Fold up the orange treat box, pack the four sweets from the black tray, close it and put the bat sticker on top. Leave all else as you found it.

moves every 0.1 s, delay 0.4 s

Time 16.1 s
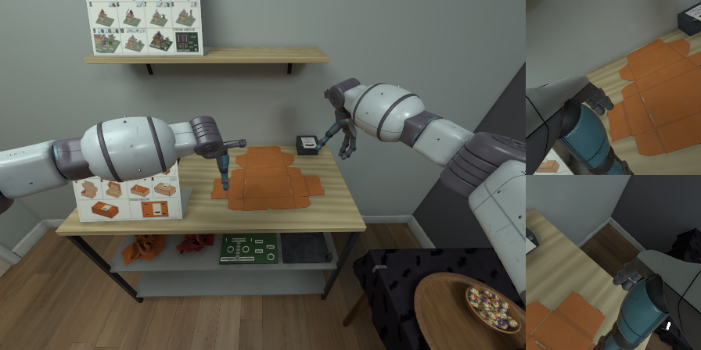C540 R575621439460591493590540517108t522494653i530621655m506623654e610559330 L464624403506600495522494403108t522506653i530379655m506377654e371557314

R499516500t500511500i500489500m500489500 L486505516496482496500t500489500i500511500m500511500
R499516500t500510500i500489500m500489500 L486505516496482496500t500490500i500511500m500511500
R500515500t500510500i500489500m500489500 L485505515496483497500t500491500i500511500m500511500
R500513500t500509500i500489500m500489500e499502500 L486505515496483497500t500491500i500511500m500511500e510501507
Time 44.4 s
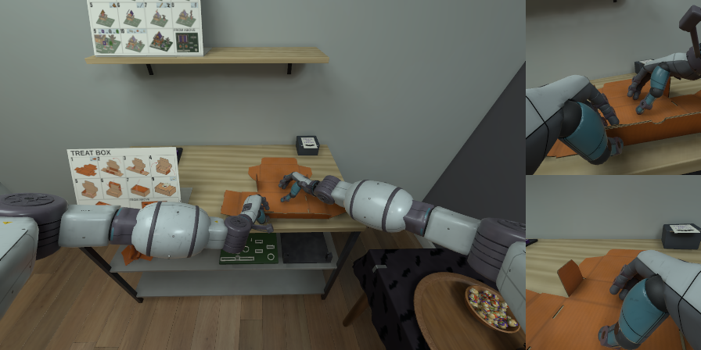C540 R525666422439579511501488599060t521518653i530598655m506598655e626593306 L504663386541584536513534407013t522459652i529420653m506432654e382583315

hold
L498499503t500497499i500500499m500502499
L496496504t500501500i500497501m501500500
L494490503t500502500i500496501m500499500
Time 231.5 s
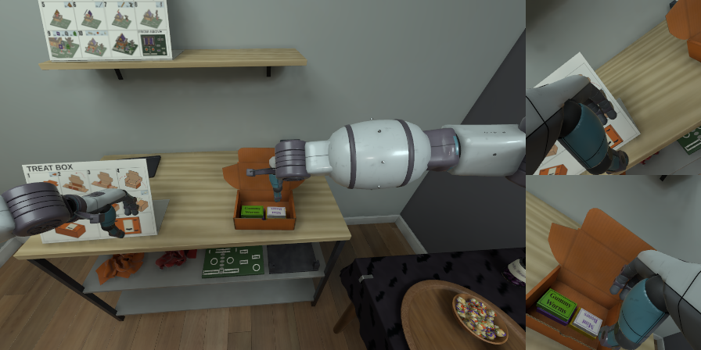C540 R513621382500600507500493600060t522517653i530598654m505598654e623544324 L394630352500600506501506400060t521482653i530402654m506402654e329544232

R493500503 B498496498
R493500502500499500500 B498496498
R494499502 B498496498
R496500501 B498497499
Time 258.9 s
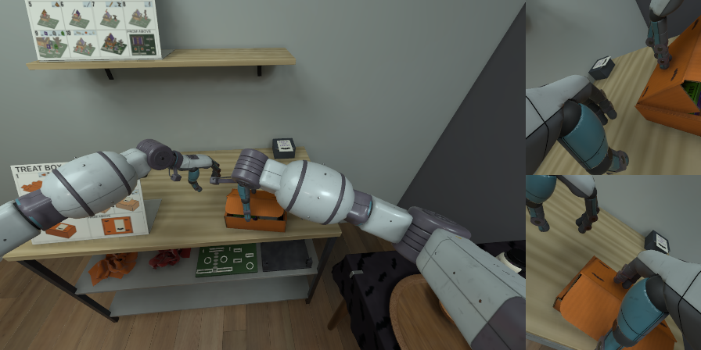C540 R489637379500600491500509600119t521488652i530628654m506628654e596601320 L446639410505599511428511431060t522483653i530402654m506402654e358583290

L549519507500522501500e550506530
L549520507500521500500e552504528
L549520507500521500500
L537515505500516501500
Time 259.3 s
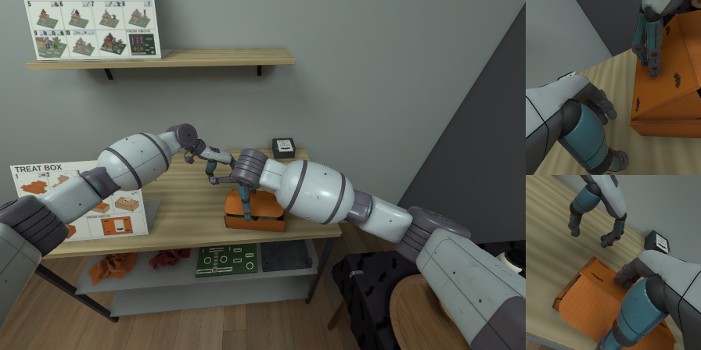C540 R489637379500600491500509600119t521488652i530628654m506628654e596601320 L462644418500600500407500462060t522483653i530402654m506402654e380584312

L517506502501507501500
hold
hold
hold
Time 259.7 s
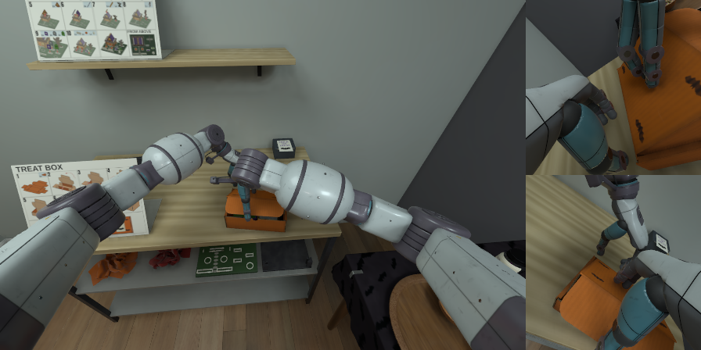C540 R489637380500600491500509600119t521488652i530628654m506628654e596601320 L481652421501600499400500490060t522483653i530402654m506402654e404587325

hold
hold
L502501502
hold
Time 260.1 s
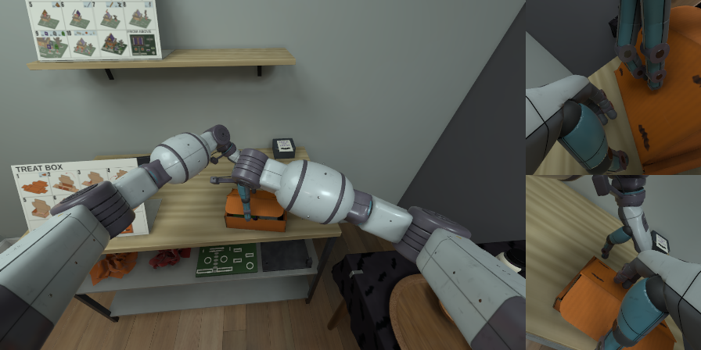C540 R489637380500600491500509600119t521488652i530628654m506628654e596601320 L485653422500600500400500497060t522483653i530402654m506402654e409587327

hold
hold
hold
R500500500500502500500t500504501i500497501m500498500 L499510497
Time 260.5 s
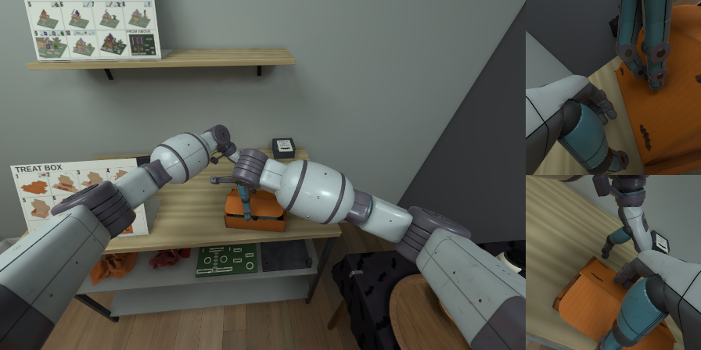C540 R489637379500600491500509600119t521488652i530628654m506628654e596601320 L486654422500600500400500496060t522483653i530402654m506402654e408588327

R501500500500504500500t500508501i500493501m500494500 L499518493
R501500500500505500500t500510500i500491500m500491500 L499521489
R501499501500505500500t500511500i500489500m500490500 L499516489
R500501500503504499500t500498500i500489500m500489500 L499510492500501500500
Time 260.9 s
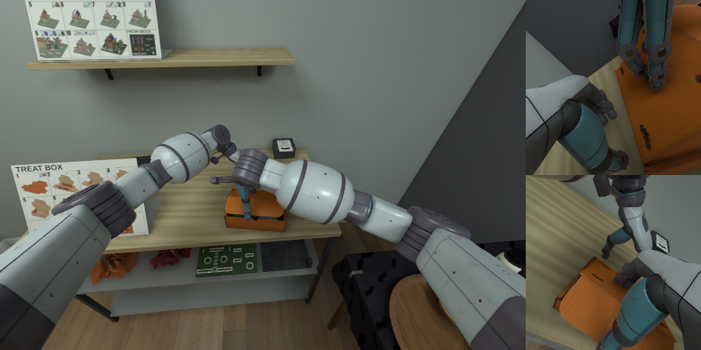C540 R489637380500600491500509600119t521488652i530628654m506628654e596601320 L486654422500600500400500496060t522483653i530402654m506402654e409587327

R501504499506503499500i500489500m500488500
R501505499510501499500i500489500m500488500e506502496
R501507499513500499500t500511501i500499501m500501500e507503495
R500507500514500499500t500513501e506505494
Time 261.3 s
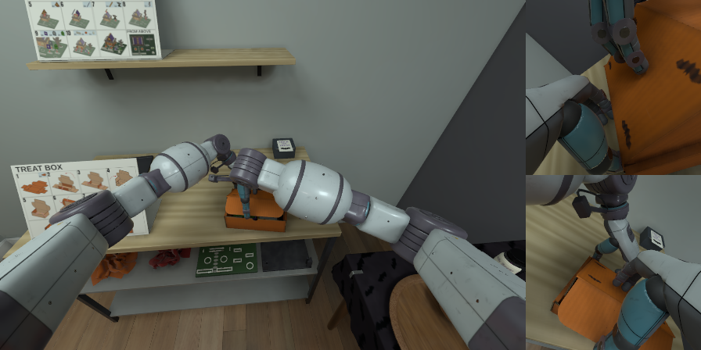C540 R489636380499600491506509599103t521497653i530619654m506621654e595602320 L485661418500600500400500496060t521483653i530402654m506402654e407592324

R500508501514500499500t500513501i500503500m500505500e505507494
R500507503514500499500i500499500e504506494
R500508504513500499500i500499500m500499500e503506494
R501507506511500499500
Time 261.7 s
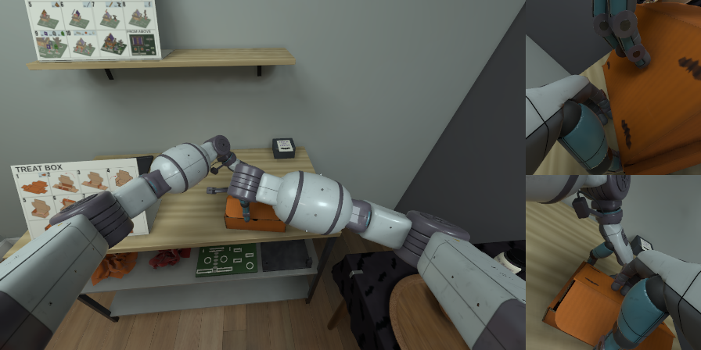C540 R489639380501600508509492599093t521496654i530610655m506611654e596603319 L485662417500600500400500497060t521483653i530402654m506402654e407592324

R501508507508500499500
R501506508
Rt500503500
hold
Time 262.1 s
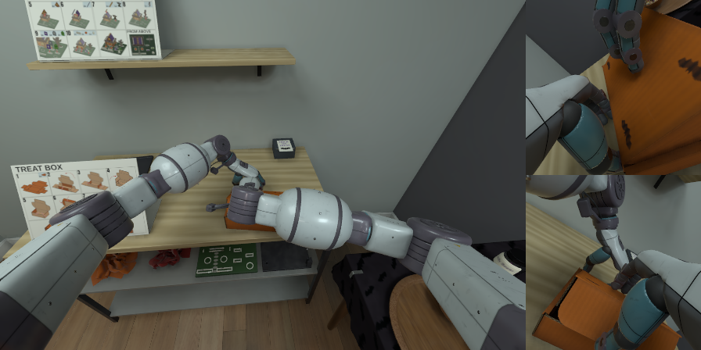C540 R489641382502597525509475596089t521503654i530610655m506614654e598606316 L485662417500600500400500497060t521483653i530402654m506402654e407592324

hold
R500500500500500500500t501504500i500499500m500499500 L500500500t501499501
hold
hold
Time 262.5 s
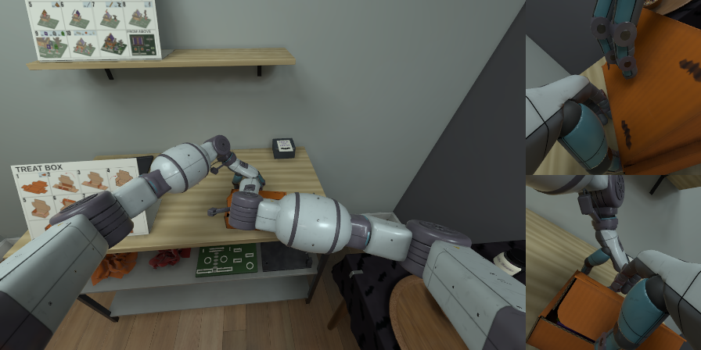C540 R489643384503595532509468594089t521503654i530610655m506614654e598607315 L485662417500600500400500497060t521483653i530402654m506402654e407592324

Rt501505500i500499499m500499500
Rm500498500
R500500502i500499500
R501502509497500500500t501506500i500498500m500497500
R501504516494500501500t501506500i500497500 L500501499
R501503513495500501500t500506500m500498500
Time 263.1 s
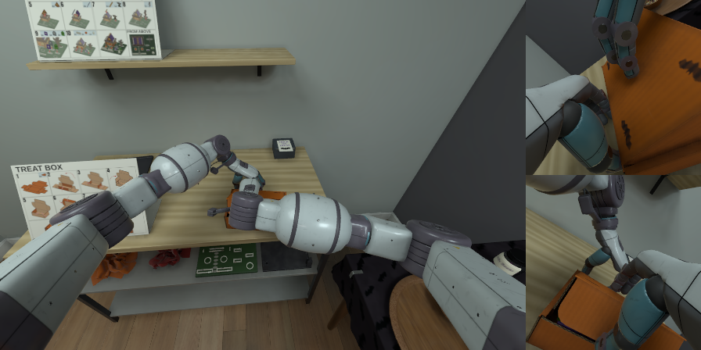C540 R489643384503595532508468594086t521504653i530609655m506612654e598607315 L485662417500600500400500497060t521482654i530402654m506402654e407592324

Rt501507500i500498500m500498500 L500501500500499500500t502500499
Rt501507500i500497500m500497500
Rt501507500m500497500 L500500499
Rt501507500i500497500m500497500
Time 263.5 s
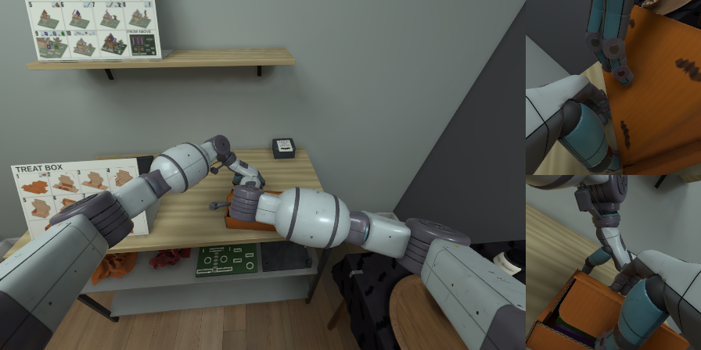C540 R490644388502596526509474596082t521506653i530607655m506610654e597606316 L485662417500600500400500497060t521482654i530402654m506402654e407592324

Rt501507500i500497500m500497500
R500502499501499500500t501507500i500497500m500497500
R500504497t501507500i500497500
R500505496500499500500t501507500i500496500m500497500
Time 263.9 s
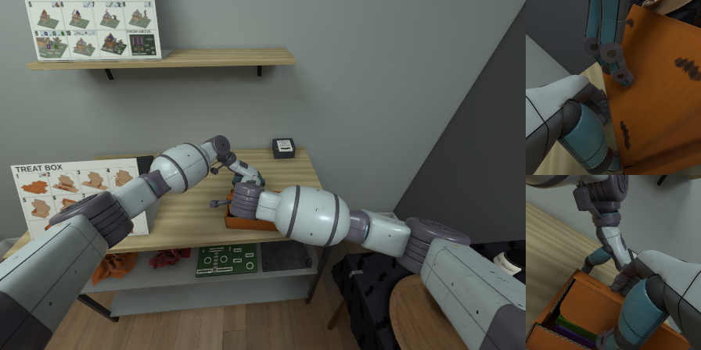C540 R490644388502597525508475596076t521509653i530604655m506607654e597606316 L485662417500600500400500497060t521482653i530402654m506402654e407593324

R500505496499499500500i500495500
R500506496496499500500t500505500 Lt502501501
R500506497494500500500
R500505498493500501500
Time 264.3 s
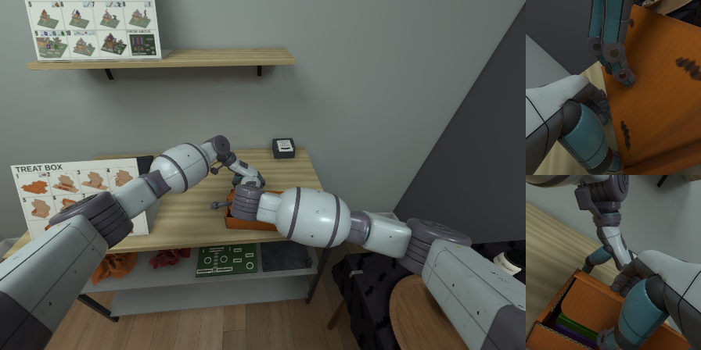C540 R490644388502596526508474596072t521511653i530603655m506605655e598606316 L485662417500600500400500497060t521482653i530402654m506402654e407593323

R500506498494500501500e500497502
Lt501499500
hold
hold
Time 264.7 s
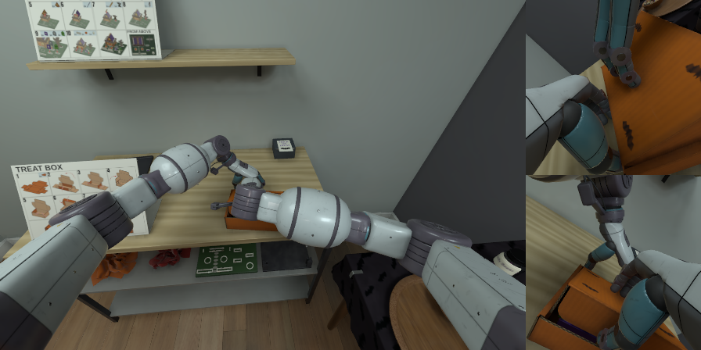C540 R490646386502598522507478597071t521512653i530603655m506605655e598606316 L485662417500600500400500497061t522483653i530402654m506402654e407593323

Lt501498500
R500503498i500498500m500497500
R498502496497499500500t500498500i500504500m500502500
R497501494496499500500t500490500i500512500m500508500
R497499492495499501500t500487500i500513500m500510500
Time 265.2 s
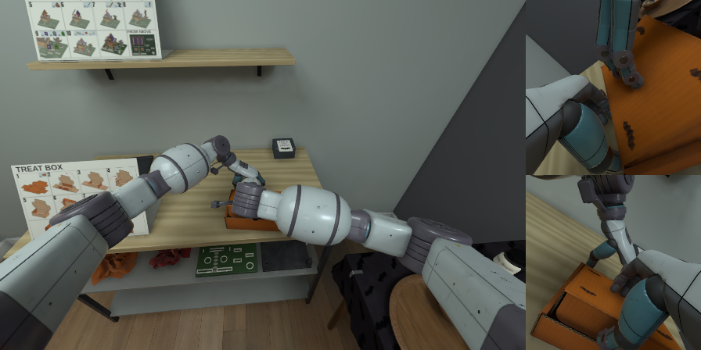C540 R490646386501598520507480598072t521512653i530602655m506606655e598606316 L485662417500600500400500497061t522483653i530402654m506402654e407593324

R498498491494499501500t500488500i501512500m500509500
R499498491492500500500t500494500i500508500m500506500
R499498491491500500500i500502500m500502500
R499500491492500500500m500499500 Lt500500499
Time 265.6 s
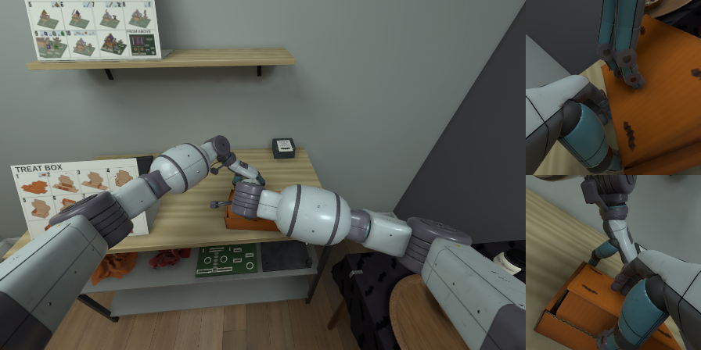C540 R489646384501599517506483598084t521507653i529611655m506612655e598606316 L485662417500600500400500497060t522482653i530402654m506402654e407593323

R499503491494500500500i500497500m500496500
R499506491496500501500i500497500m500495500 Lt499501500
R499507492497500501500i500497500m500494500
R500509493
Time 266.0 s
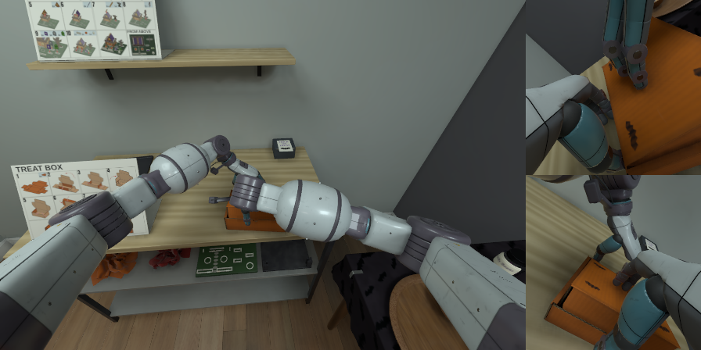C540 R489645380501600506506494600103t521498653i530621655m506622654e597605317 L485662417500600500400500497059t522482653i530402654m506402654e407593323

R500510494m500494501
R500511495m500494501
R500512496500500500500i500501500m500493501e501502498
R500513496501500500500
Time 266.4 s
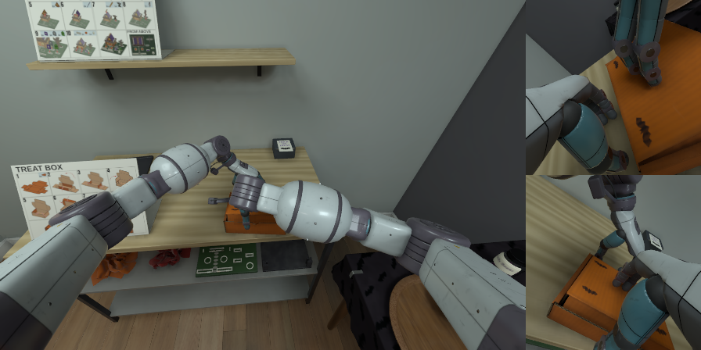C540 R488647376500600502506498600101t521498653i530618655m506621654e597606316 L485662417500600500400500497060t522482653i530402654m506402654e406593323

R500511496m500495500
Rm500495501
hold
R500507499498500500500
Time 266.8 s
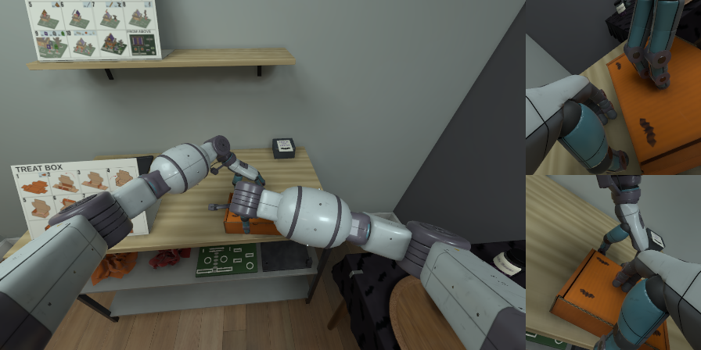C540 R488650375500600503506497600100t521498653i530617655m506619654e597608315 L485662417500600500400500496060t522482653i530402654m506402654e406593323

hold
Rm500493501
R500506501 L500500504
R500506508 L500500510
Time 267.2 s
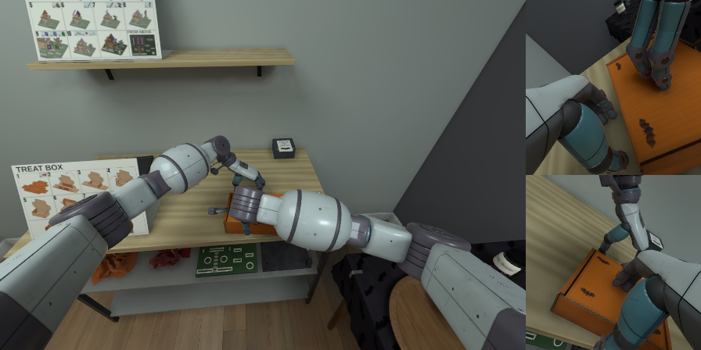C540 R488651374500600506505494600101t521498653i530618655m506620654e598608314 L485662417500600500400500496060t522482653i530402654m506402654e407593324

R499506515m501493502 L499499516
R499507518m501497502 L499499518
R498507519m501504502 L499500519
R498507519m501511502 L498501519
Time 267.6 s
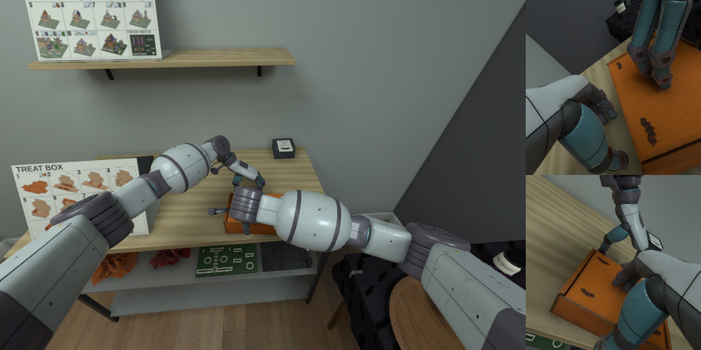C540 R488651375501600506505494600100t521498653i530618655m505617654e598608315 L485662418500600500400500496060t522482653i530402654m506402654e407593324

R498507517m501515502e496496505 L498501516500500500500
R500508511m501518502 L499501510
Rm501519502
Rm500518502
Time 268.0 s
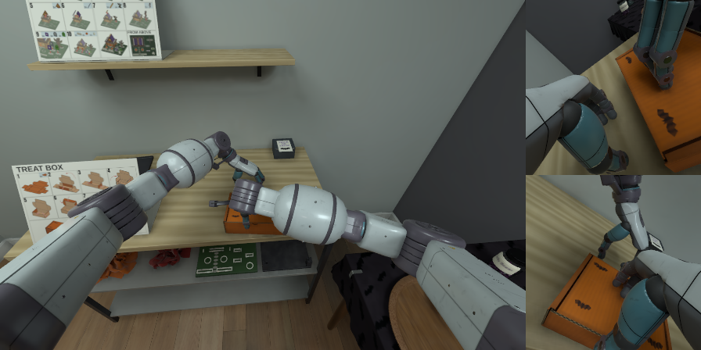C540 R487651382501600506506494600092t521498653i530618655m506603653e595608317 L485662426500600500400500497060t522482653i530402654m506402654e414591328

Rm500518501
Rm499515501
R501508503
L499502503
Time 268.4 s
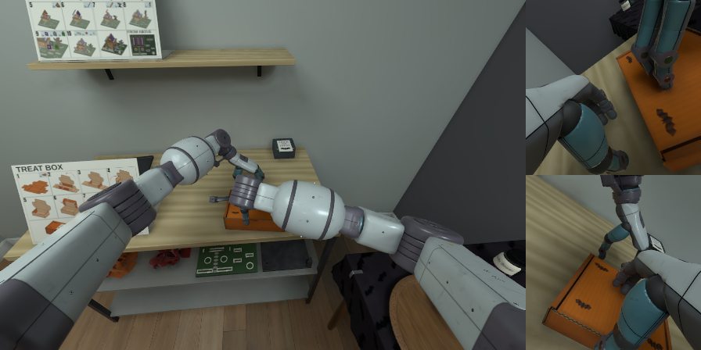C540 R487651385501600506506494600096t521498653i530618655m507611654e594606318 L484662428500600500400500497060t522482653i530402654m506402654e419589330

R501507502m499504500
Rm499500500
Rm499499500
Rm499497501
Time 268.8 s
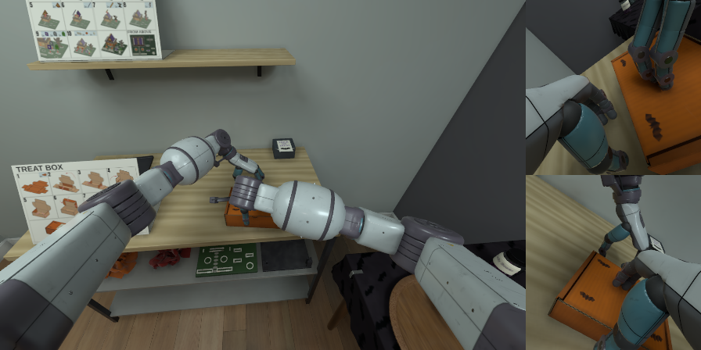C540 R487651385501600506506494600104t521498653i530618655m506627655e595606318 L484662428500600500400500497060t522482653i530402654m506402654e419589330

Rt500501500i500499500m500501501 Lt500499500i500501500
R501498499t500504500i500495500m500496501 L500492502t500495500i500504500m500504500
R501487498t500508500i500492500m500492500 L500482504t500492500i500508500m500508500
R502478501t500510500i500490500m500488500 L500474506t500489500i500510500m500510500
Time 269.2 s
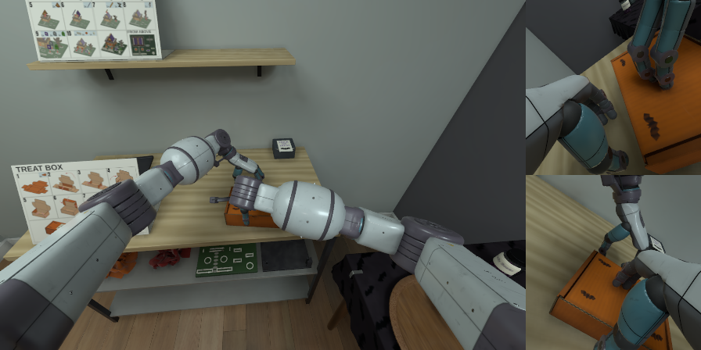C540 R487651385500600506505494600104t521498653i530618655m506626654e595606317 L484662429500600500400500497060t522482653i530402654m506402654e420589330

R503476503500500500500t500511500i500489500m500489500 L500474505t500489500i500511500m499511500
R511483518503499500500t500511500i500489500m500490500e509487504 L500477503499499499500t500490500i500511500m499511500e497487504
R520490538507498500500t500510500i500489500m500490500e515486502 L499478502498496499500t500490500i500511500m500511500
R527495551510498500500t500509500i500489500m500489500e518488499 L495482499495489497500t500491500i500504500m500505500
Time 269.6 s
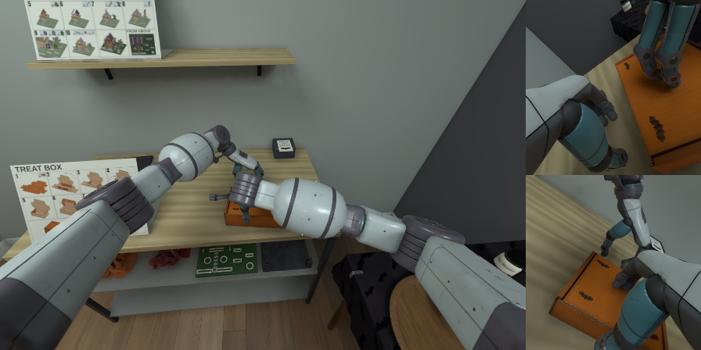C540 R487647384500600505505495600092t521503653i530612655m506620654e595606317 L484657429500600500400500497049t522477653i530407654m506408654e419587330

R530497556511498500500t500509500i500489500m500489500e518490498 L492488493492482494500t500497500i500504500m500504500
R531497558512498501500t500508500i500489500m500489500e516492497 L487493487490477491500i500501500m500501500
R531496558513497501500t500509500i500495500m500489500e514493497 L485493485489473490500t500493498i500506499m500504499
R530496558513497500500t500509500i500495500m500489500e510493498 L484494483488471489500t500498500i500501500m500501500
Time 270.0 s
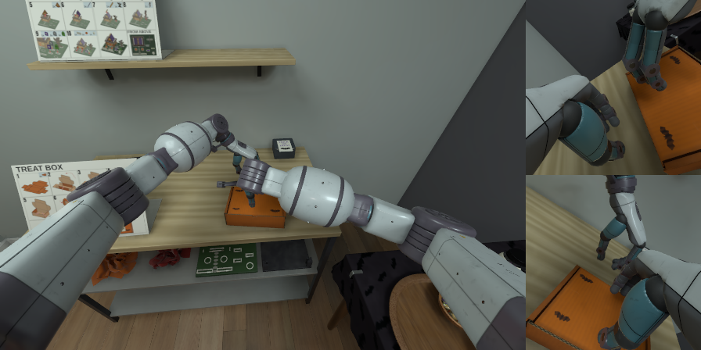C540 R493640396500599512503488599066t521516653i530598655m506607655e598600320 L484646431501600498400501492023t522465653i530421654m506421654e417582332

R531497559513498500500t500498500i500499500m500493500e506495500 L484496482488470489500t500495499i500502500m500501500
R532497559513498501500t501503499i500493499m500499499e503496500 L484496483488470489500t500502501i500499501m500499501
R532498558513497501500t500499500i500499500m500499500e500498501 L485496483488471489500
R531497559513497501500t500504500i500499500m500496500e496499503 L485494483488471489500
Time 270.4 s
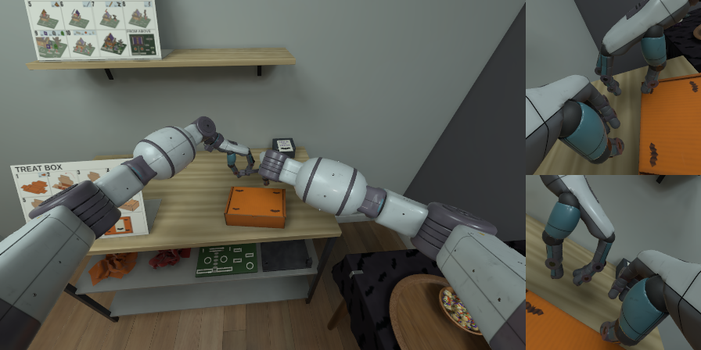C540 R507638422499596528500472596043t521526653i530587655m506593655e605596319 L479641425516598486411508456015t522459653i530424654m506424654e402585324

R531498558513497500500t500503500e490500505 L485496482488471489500
R530499557513498500500t500505499i500497499m500499499e485503506 L490498487492481492500
R528500555513498501500t501514497i500491498m500497499e479506507 L496498495497493497500
R520514545513498501500t500501500i500501500m500499500e471519503
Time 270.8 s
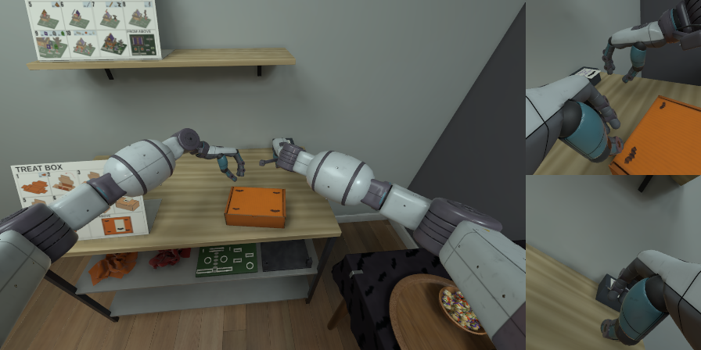C540 R520636448497590544497456590037t521528653i530583654m506589654e606593320 L473638418539590482440509420016t522460653i530424655m506424655e382590311

R513525535514499501500t500503500i500499500m500498500e462535496 L501502502499500500500
R505527520511499500500t499493502i500506502m500500501e461539491
R501524508508500500500i500503501e468533490
R499516504507501500500
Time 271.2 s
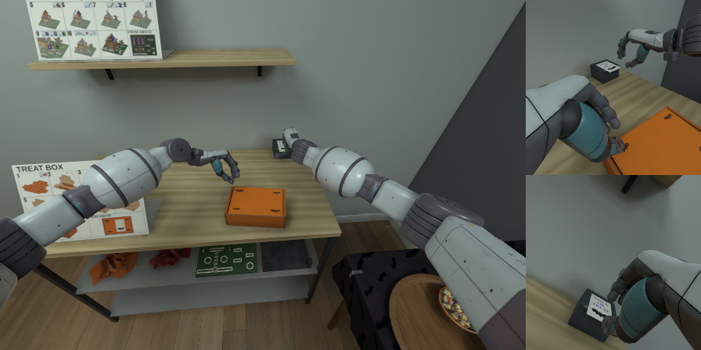C540 R533636473495580559494441580024t522538652i529578653m506585654e600593323 L470637414550585483461505408016t522460653i530424655m506424655e372590302

R499518503506501500500
R500519505506500500500
R499516504504500500500e476513496
R498509501e490505499
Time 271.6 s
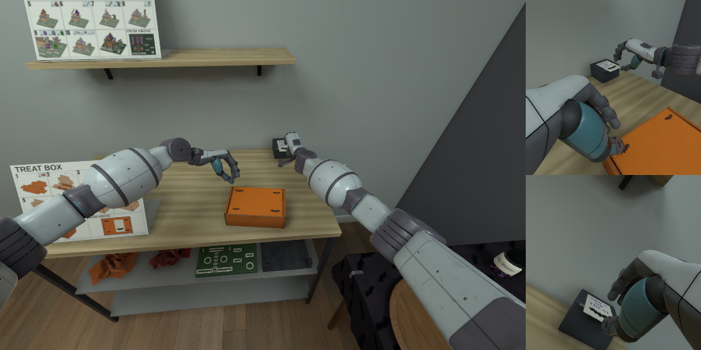C540 R535645481494572570494430571031t521532653i530584655m506584655e586605321 L470637414550585483461505408016t522460653i530424655m506424655e372590302

Re498501500
hold
L501500499
R500501501502500500500t500505500i500496500m500497500
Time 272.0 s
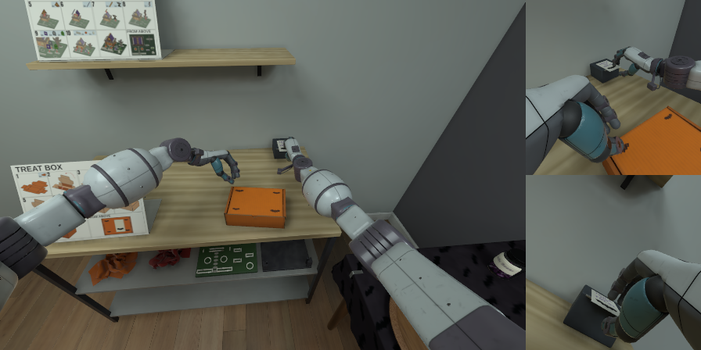C540 R534652483494567574494426567032t521532653i530584655m506584655e574613319 L470637413550585483461504408016t522460653i530424655m506424655e372590302

R500502503504500501500t500507500i500494500m500495500
R498504503505500501500m500495500
R498504503506500500500t500505500i500494500m500495500
R497504503507500500500t500505500i500494500m500495500
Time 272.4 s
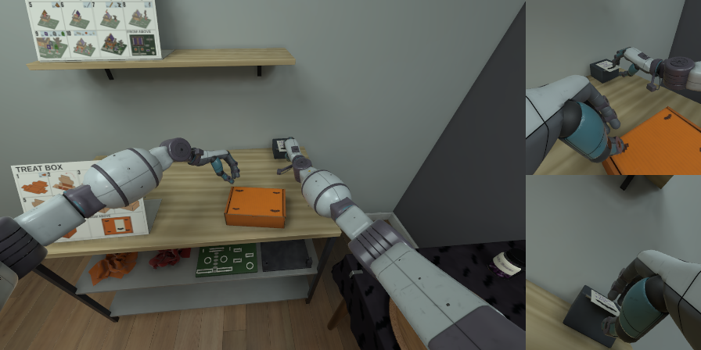C540 R534651483494567574494426566032t521532653i530584655m506584655e573613319 L470637414550585483461505408016t522460653i530424655m506424655e372590302

R498504504507500501500t500505500i500494500m500495500
R498502503505500501500t500505500i500494500m500494500
Rt500505500i500494500m500494500
Rt500505500i500494500m500494500
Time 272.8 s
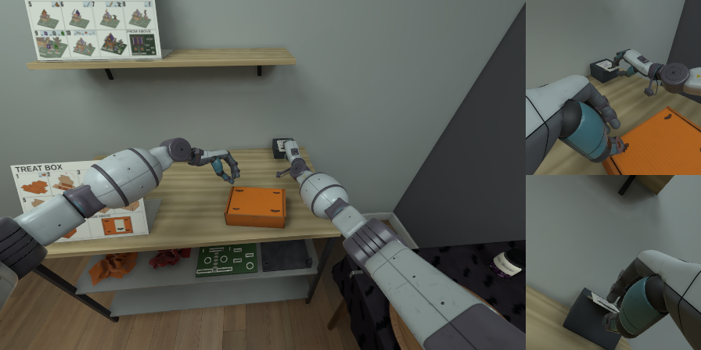C540 R534653484494561579495420560018t521539654i530577655m506578655e570613320 L470637413550585483461505408016t522460653i530424655m506424655e372590302

Rt500505500i500494500m500494500
Rt500505500m500494500
Rt500504499i500496499m500498499
Rt501509497i500494497m500497498
